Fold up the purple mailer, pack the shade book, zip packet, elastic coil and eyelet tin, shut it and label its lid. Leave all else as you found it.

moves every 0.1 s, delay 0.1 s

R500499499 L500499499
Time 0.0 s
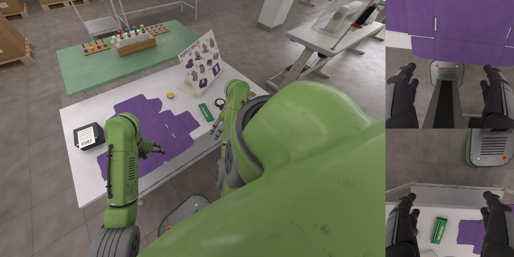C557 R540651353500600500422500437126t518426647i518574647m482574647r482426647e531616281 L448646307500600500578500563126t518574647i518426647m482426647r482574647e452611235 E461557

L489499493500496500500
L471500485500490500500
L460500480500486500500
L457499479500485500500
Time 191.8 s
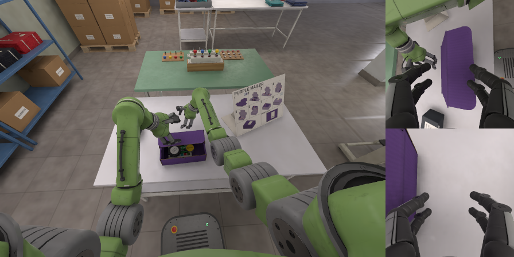C553 R482670395459590513486480597079t518452647i518547647m482548647r482453647e529613313 L481625343542584535507535407075t518546647i518455647m482455647r482545647e450615257 E493553

L511502501
R499502497
hold
L500500498500500500500
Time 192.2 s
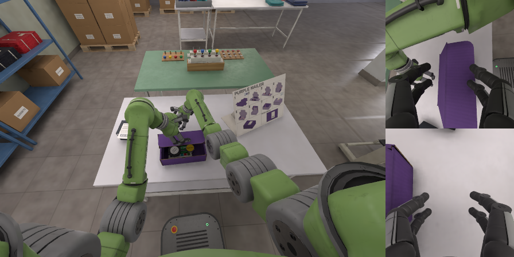C553 R474673395456589511488482598079t518452647i518547647m482548647r482453647e526609315 L489626344546582533511532406075t518546647i518455647m482455647r482545647e451616257 E493553

hold
R500501499
R500501499
hold
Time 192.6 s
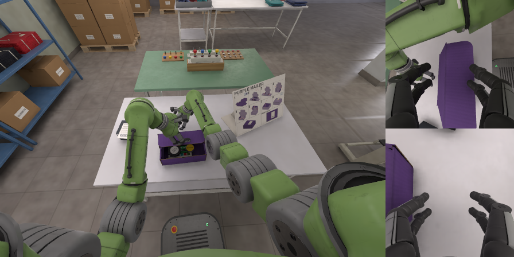C553 R474673396456589511489482598079t518452647i518547647m482548647r482453647e526609315 L489627344546582533511532406075t518546647i518455647m482455647r482545647e451616258 E493553

hold
hold
R501507492 L500505499t500498500i500503500m500503500r500497500
R502514487 L500512499t500491499i500513499m500513499r500487499
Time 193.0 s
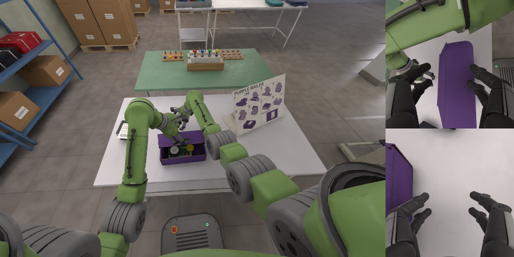C553 R474674396456589511488482598079t518452647i518547647m482548647r482453647e525610315 L489627344546582533511532406075t518546647i518455647m482455647r482545647e451616258 E493553

R502514488 L501516495t500497500i500505500m500505500r500496500
R501507493 L501519492t500491499i500511499m500511499r500489499
R501503496 L501522492t500503500i500495500m500495500r500506500
R500501497 L501523494t500501500i500496500m500496500r500506500
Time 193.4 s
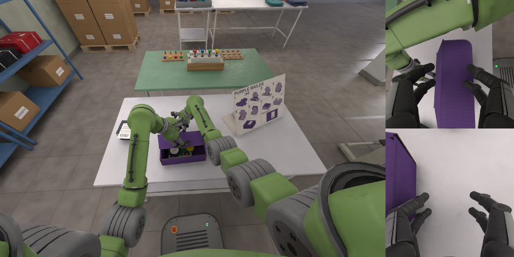C553 R475679392456589511488482598079t518452647i518547647m482548647r482453647e526614311 L489633342546582533511532406061t518540646i518463646m482463646r482537646e451619254 E493553

L501522497r500509501
R500499498 L500522499502500500500i500501500m500501500r500501500
L500519500508500501500t500494499i500509499m500509499r500490499
R501499498 L500516500515500502500t500486498i500521497m500521497r500477497
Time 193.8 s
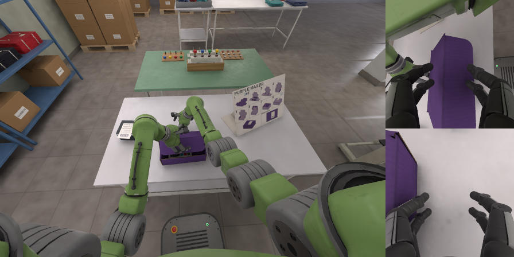C553 R475679391456589511488482598079t518452647i518547647m482548647r482453647e526615311 L489644341546582535511534406064t518541646i518461646m482461646r482541646e450625248 E493553

L501513499521500502500t500476495i500533491m500533491r500464491
R501499497 L501511499524500502500t500476493i500533488m500534488r500462487
Rt500499500 L500509499525500503500t500506502i500488503m500493502r500506502
L499507499524500503500t500515505i500475507m500482504r500516504
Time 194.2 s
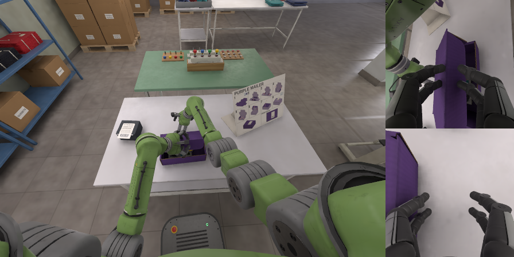C553 R475679391456589511488482598079t518453647i518547647m482548647r482453647e526615311 L489649342544571554509556418014t518518642i518488640m482482643r482519643e448631237 E493553

L499504500515500502500i500469508m500476506r500521505
L500501501506500500500i500480503m500484502r500513502
L501500500i500498500m500496500r500507501
Li500506499m500504499r500502500
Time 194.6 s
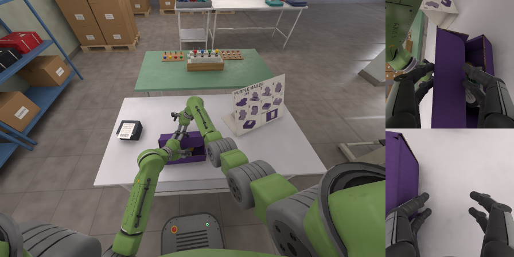C553 R475679391456589511488482598079t518452647i518547647m482548647r482453647e527615311 L489651343543559568507573432056t518532647i518461648m482462648r482537647e446633227 E493553

Li500508499m500506499r500499500
L501500499501500500500t500498500i500500499m500502500r500499500
L501505496504500501500m500499500r500496500
L501511492508500501500t500496500r500492500
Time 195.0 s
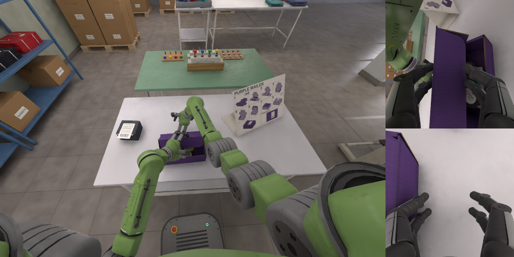C553 R475679391456589511488482598079t518452647i518547647m482548647r482453647e527615311 L489651342542558569508574433053t518532647i518462647m482463647r482540647e446634225 E493553

Rt500499499 L501513490509500501500t500499500i500502500m500502500r500499500
L502513490508500501500t500492498i500514498m500514498r500489498
L502513491505500500500t500483494i500530493m500530492r500474493
L501513492t500473489i500544484m500544483r500458484
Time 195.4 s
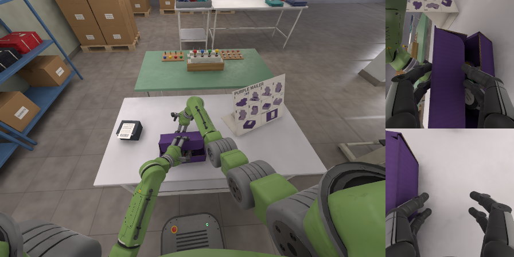C553 R475679391456589511488482598080t518452646i518547647m482548647r482453647e527615311 L489655339542552575506581441050t518528646i518462647m482463647r482537647e443634219 E493553

L501512492499500500500t500475488i500543480m500545479r500454479
Rt500501501 L501511492496500500500t500488495i500523489m500528487r500472487
L501508492488500498500t500498500i500507497m500514495r500489496
L501507492479500497500t500510504i500491505m500497503r500508504
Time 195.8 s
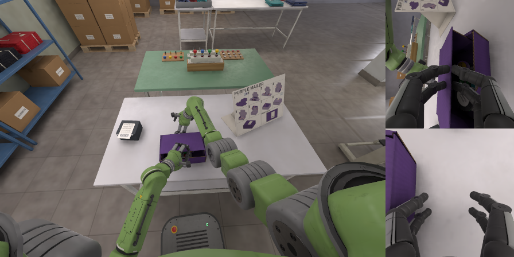C553 R475679391456589511488482598080t518451646i518547647m482548647r482453647e527616311 L490660337542552575507580441000t518509640i518493638m482488640r482508639e442634216 E493553

L501504494474500497500t500517505i500477509m500485506r500519507e511502530
Re500501501 L502502496473500497500t500517505i500476509m500485505r500519506e512500537
R500499502 L502502499473500497500m500486504r500516504
R500499504 L501503499474500497500t500504501m500492502
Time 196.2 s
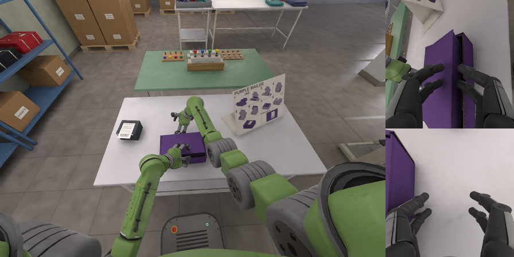C553 R475679391456589511488482598079t518452647i518547647m482548647r482453647e527615311 L490663333545574551510552415037t518528646i518475646m482471646r482527646e447633230 E493553

R500496506 L500505499477500497500i500498500r500502500
R499489509 L500506499480500498500r500498499
R499475508 L500506500484500499500m500502500
R500462506 L500505500489501499500m500504499r500498500
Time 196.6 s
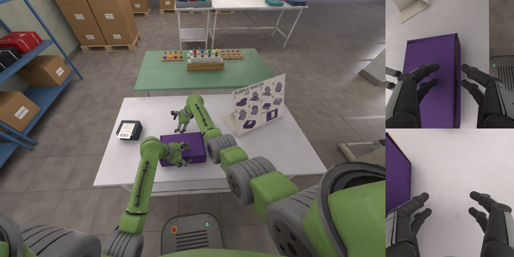C553 R474677394456589511488482598079t518452647i518547647m482548647r482453647e526612313 L490665332547584528512526404042t518529647i518471647m482464648r482531647e449630240 E493553

R500455504 L500506499494500499500m500506499
R500457501 L500506498m500507499r500499500
R500473499 L500505498499500500500m500507499
R500490499 Lm500508499
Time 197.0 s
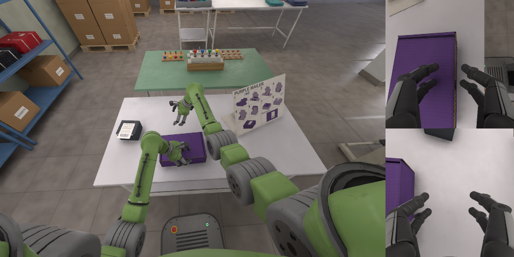C553 R474658396456589512489481598079t518452647i518547647m482548647r482453647e526608315 L490667332548585520511516402042t518529647i518471647m482465647r482530647e450629245 E493553

Lm500510499
Lm500511499
L500505498m500512499
Lm500512499
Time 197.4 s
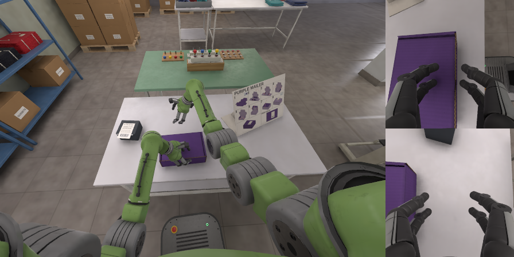C553 R474658396456589511488482598079t518452647i518547647m482548647r482453647e525608315 L490667333548585520511517402042t518529647i518471647m482466647r482529647e450629245 E493553

R500498498 Lm500513499
hold
Lm500514499
R500499499 Lm500515498
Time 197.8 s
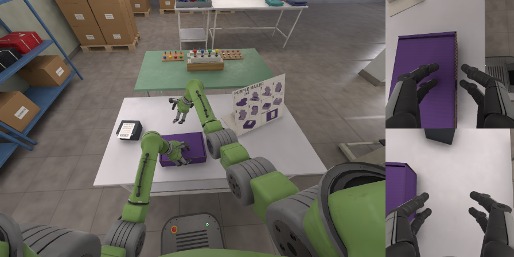C553 R474657396456589511488482598079t518452647i518547647m482548647r482453647e525608315 L490667333548585520511517402042t518529647i518471647m482467647r482529647e450629245 E493553

Lm500516498
Lm500516498
L500501496t500494500i500506500m500509499r500494500
L500493496t500489500i500511500m500512499r500489500
L497485499t500488500i500512500m500513500r500488500
L490479504t500488500i500512500m500511500r500488500
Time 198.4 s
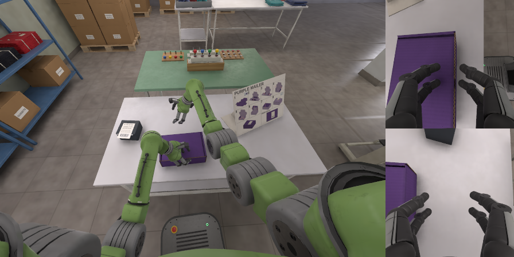C553 R474657396456589511488482598079t518452647i518547647m482548647r482453647e525608315 L490665332548586519511516402028t518522647i518478647m482477646r482523647e450628246 E493553

L480481507t500495500i500506500m500510500r500495500
L471484511t500495500i500506500m500505500r500495500
L465486513t500497499i500505499m500504499r500495499
L464487514t500489495i500516493m500513494r500484493
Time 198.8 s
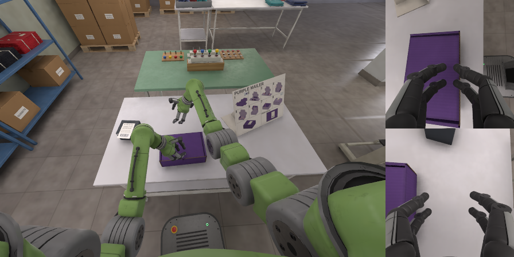C553 R474657396456589511488482598079t518452647i518547647m482548647r482453647e525608315 L482658335549585519511515402011t518514647i518486647m482487647r482515647e449626249 E493553

L472491510t500498499i500504499m500503499r500497499
L487495505t500502501i500497501m500498501r500502501
Lm500496503r500505503
L501499499
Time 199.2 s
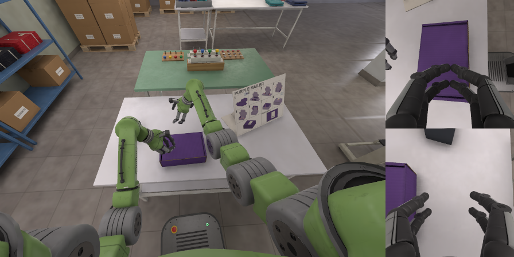C553 R474657396456589511488482598079t518452647i518547647m482548647r482453647e526608315 L470654340549585519511515402001t518509645i518493645m482491645r482508645e447623254 E493553

Li500498501m500499501
hold
hold
L501500500
hold
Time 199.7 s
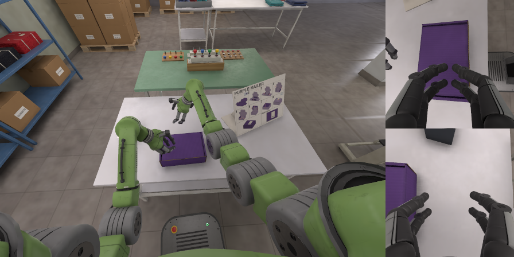C553 R474657396456589511488482598079t518452647i518547647m482548647r482453647e526608315 L470654340548585519511515402007t518511646i518488647m482489647r482511647e447623254 E493553

hold
hold
L490501500508510501500t500506500i500494500m500494500r500506500
L480504502516519501500t500507500m500493500r500507500
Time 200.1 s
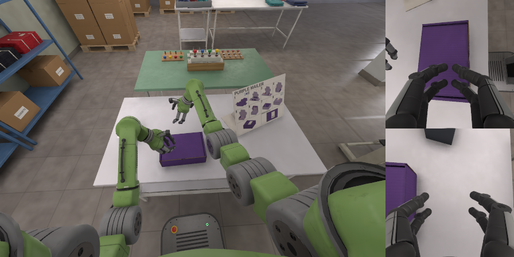C553 R474657396456589511488482598079t518452647i518547647m482548647r482453647e526608315 L470654340549585519509516402007t518512646i518488647m482489647r482511647e447623254 E493553

L476505503519522501500
L475505504519523501500i500497500
L475505504519523501500
L476505504520522501500
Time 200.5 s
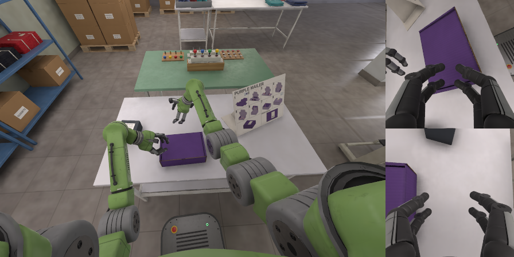C553 R474657396456589511488482598079t518452647i518547647m482548647r482453647e526608315 L460656342555580525477543413020t518518646i518482647m482482647r482518647e445627254 E493553

L476504503520522501500
L476504503519523502500
L476505504519523502500
L475505504520522502500
